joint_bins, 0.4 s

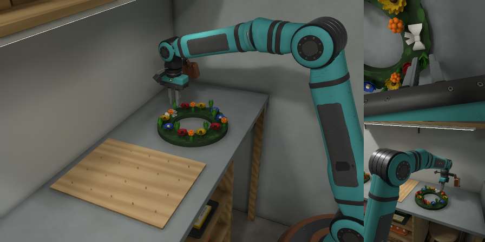R joints 3 17 90 0 73 83, 816 -45 61, 0 0 -100, 100 6 0, 20. Camera 36 915 692, 53 -68 -51, -80 -60 -4

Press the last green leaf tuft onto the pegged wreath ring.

128 128 128 128 128 128 75
